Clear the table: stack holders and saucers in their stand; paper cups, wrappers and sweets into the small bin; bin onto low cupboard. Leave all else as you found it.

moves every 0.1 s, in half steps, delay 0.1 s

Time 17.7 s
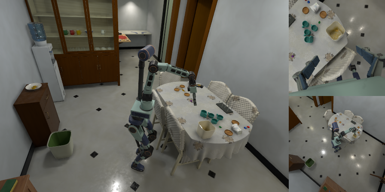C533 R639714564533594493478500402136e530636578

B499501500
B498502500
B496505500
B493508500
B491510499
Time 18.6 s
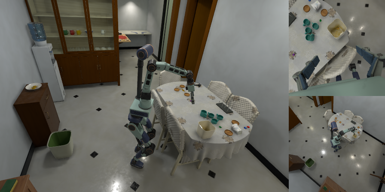C533 R635714571533594493478500402136e525636585

B480522499
B479524498
B477527499
B475529499
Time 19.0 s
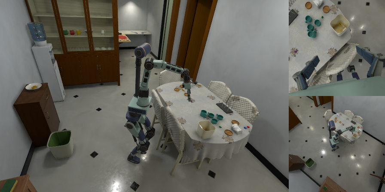C533 R629714582533594493478500402136e519636597

B473530499
B472531499
B470533499
B469535498
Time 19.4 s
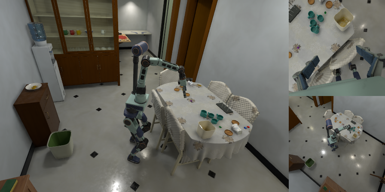C533 R620714597533594493478500403136e511636612

B468536498
B468537498
R501500497500502500500 B466538499
B465539499
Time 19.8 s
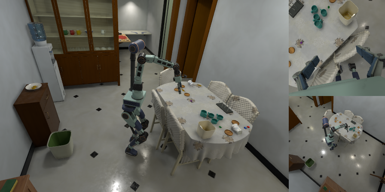C533 R610714615533594493477500403136e501636630

B465540498
B465540498
R501500502 B465539498
B465539498
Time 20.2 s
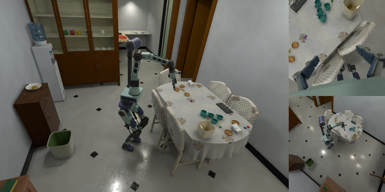C533 R599714635533594492476500403136e490636651

B465540498
B465540499
B465539499
B466538498
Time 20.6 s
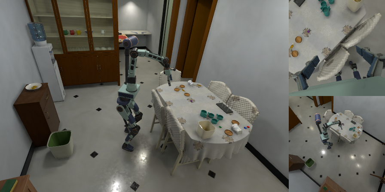C533 R588714655533594492475500403136e479636672

B466538498
B468537499
B469536499
B469535498
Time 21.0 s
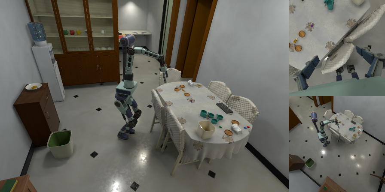C533 R578714674533594492475500403136e469636691

B470533498
B472531499
B474529499
B475528499
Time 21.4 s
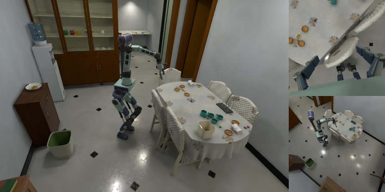C533 R569714691533594491475500403136e460636708

B477526499
B479523499
B481521499
B483519499
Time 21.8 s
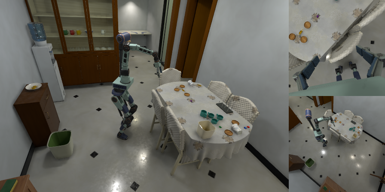C533 R562714704532594491474500403136e453636722

B485517499
B487515499
B490512500
B492509500
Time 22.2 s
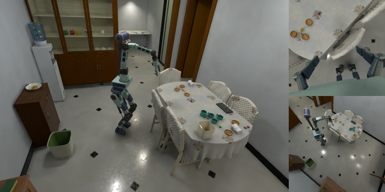C533 R557714713532594491474500403136e449636731

B494507500
B496504500
hold
hold
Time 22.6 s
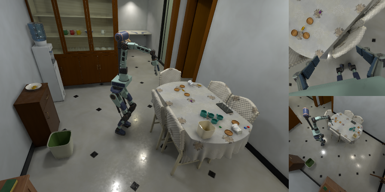C533 R556714716532594491474500403136e447636735

hold
hold
hold
B500501500
B501503500
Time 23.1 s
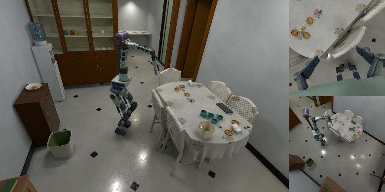C533 R556714716532594491474500403136e447636735

B503507501
B505511501
B507515501
B508518501
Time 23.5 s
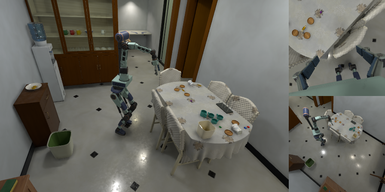C533 R557714719533594492474500403136e449636737

B509521501
B510524502
B511527502
B513530502
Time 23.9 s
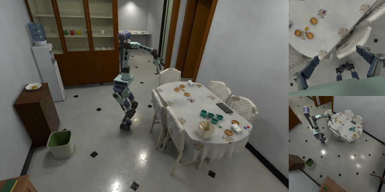C533 R564714727533594492475500403136e455636745

B514532502
B514533502
B515535503
B516537503
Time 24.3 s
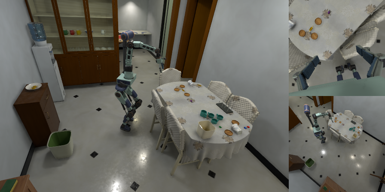C533 R573714739533594492475500403136e464636757

B517538503
B516539502
B516539502
B516538503
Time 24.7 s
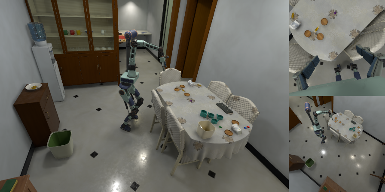C533 R584714755533594492476500403136e475636771

B516537503
B516537503
B516536502
B515534502
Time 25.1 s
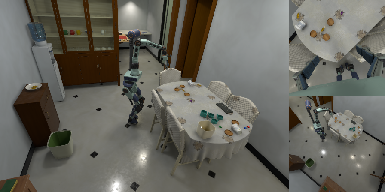C533 R595714770533594492477500403136e486636786

B514533502
B513530503
B512528502
B511525502
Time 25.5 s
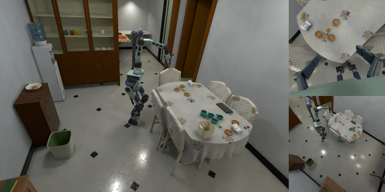C533 R606714785533594493478500403136e498636801

B509522501
B508519501
B507515501
B505512501
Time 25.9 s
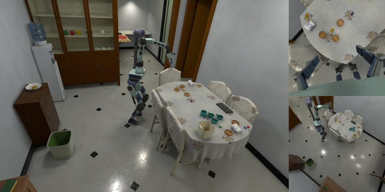C533 R611714793533594493478500402136e502636807

B503508501
B502505501
hold
hold
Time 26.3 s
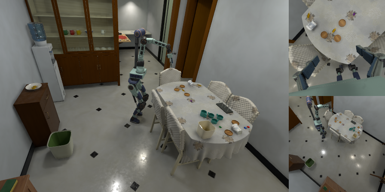C533 R614714797533594493478500402136e505636811

hold
hold
hold
R518522505
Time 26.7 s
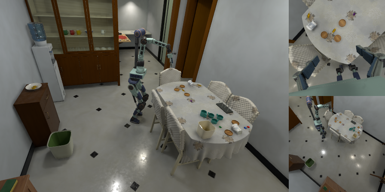C533 R614714797533594493478500402136e505636811

R534546511501500502496
R552568518502500504500e564532411
R566584523502500504493e588544415
R576600526502500504500e606552438
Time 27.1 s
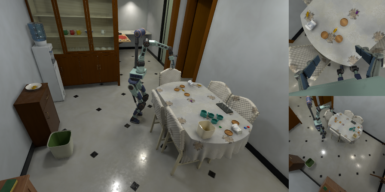C533 R622725800531595493478500402131e513639798

R579604527500502504495e609556460
R576602526501502502500e607560475
R575598525501500502496e601562484
R575598525501500502500e599568494
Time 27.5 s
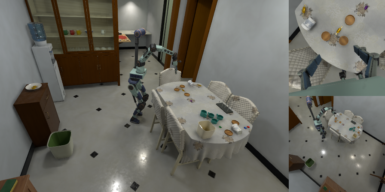C533 R639748806527596494478500403122e537652788

R578598526501500502495e594574503
R577598524501500502500e591582511
R577598524501502502496e585588518
R577600524501502502500e579594523
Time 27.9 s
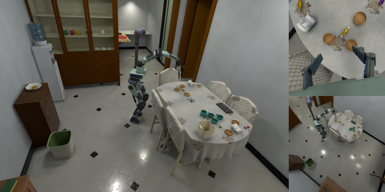C533 R656769812523597494478499403114e559669789

R576598522501500502497
R569594521
R561588518502502499500
R544572510
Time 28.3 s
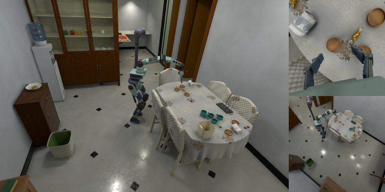C533 R671791818520598495478499403109e576691797

R529554504
R515534500
R508522498499500498500
R504512498
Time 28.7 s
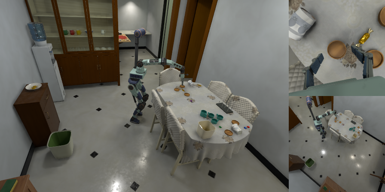C533 R676802819520598495477500403109e582704802

R502506499
hold
hold
R500502500
R501518502
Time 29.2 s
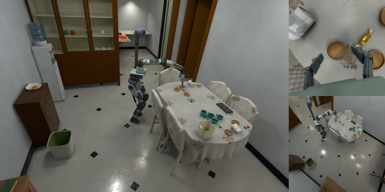C533 R676803819520598495477499403109e582705803

R503534505503500501500
R503540505
R501534502500500500474
R500520500
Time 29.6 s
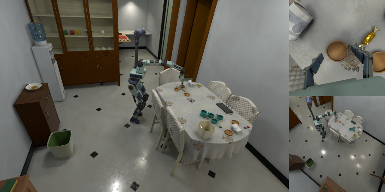C533 R677809820520598496477501403109e583710803

hold
hold
hold
R495474494e493482485
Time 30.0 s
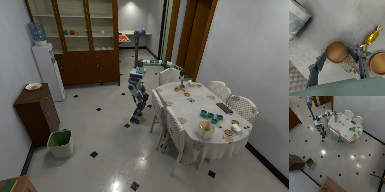C533 R677812820520598495477500403086e583711804

R486450484500500500494e485460472
R465438463
R444444442
R429454423
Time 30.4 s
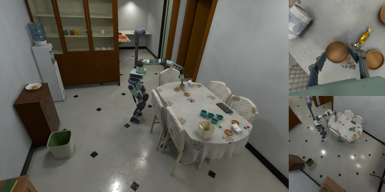C533 R673803816521598495477500403086e580702798

R418464414
R418474414e435440431
R427484424e442456441
R444500442e459474459
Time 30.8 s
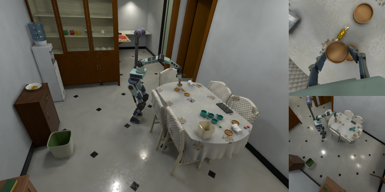C533 R657795798521598495477500403086e567685783

R464512461e476490476
R483518482e492502488
R492514493e500504496
R499510498e502504499
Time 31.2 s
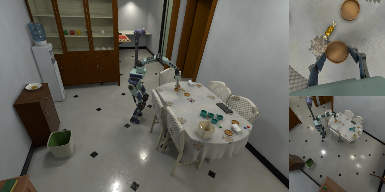C533 R648796789520598496477500403086e561682776

R500506500e500504500
hold
hold
hold
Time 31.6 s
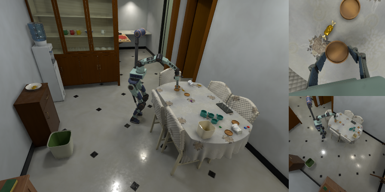C533 R648798789520598495477500403086e561683776

hold
R500520500
R500538500
R500544500
R500536500499500498500
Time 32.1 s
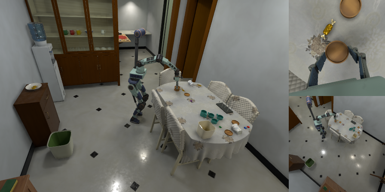C533 R648802789520598496477500403086e563685776

R499528498
R500518500
R500510500
R500508500
